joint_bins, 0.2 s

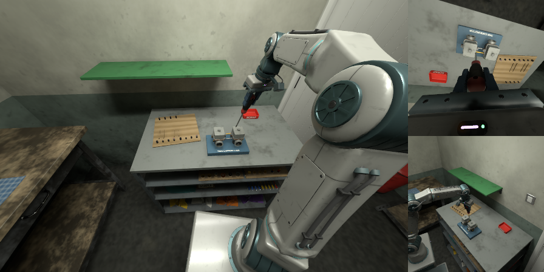R joints 22 12 25 88 5 72 -27, 552 32 342, 15 17 -97, -48 87 8, 31. Torso joints 509. Camera 3 161 672, 69 9 -72, 13 -99 0

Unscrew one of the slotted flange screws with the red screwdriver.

98 136 131 116 107 140 189 52 128
